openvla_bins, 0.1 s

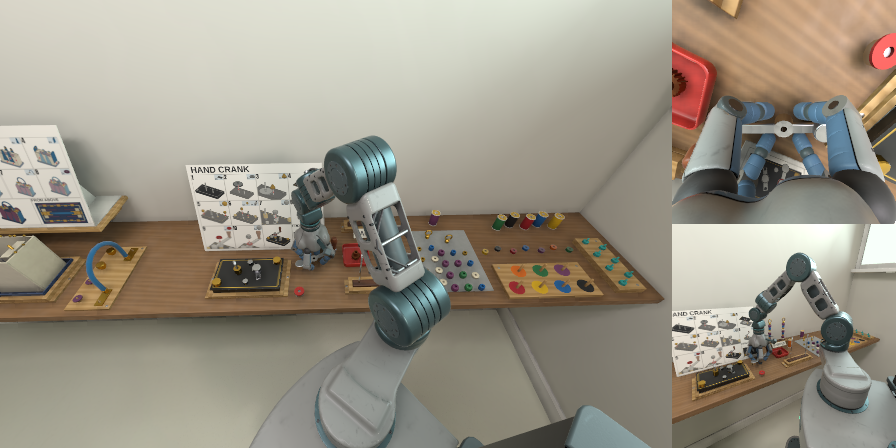R -75 117 908, 0 71 70, -97 -16 17, 42, tips 0 -30 158, 31 0 157, 0 31 158, -31 0 158. Base. Head -43 45. Camera 742, 0 -71 -71

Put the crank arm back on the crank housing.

128 128 128 128 128 128 63 128 130 128 126 128 128 128 126 128 130 128 128 128 128 128 128 128
